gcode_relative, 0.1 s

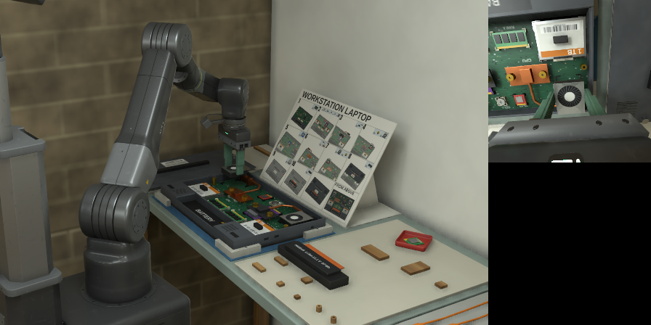R 605 303 71, 0 0 -100, 12 99 0, 55. Base. Camera -621 -1327 827, 58 74 -34, 79 -61 1

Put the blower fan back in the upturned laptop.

G91 G1 X-0.1 Y-0.2 Z-3.6 A0.0 B0.0 C0.0 S45.0
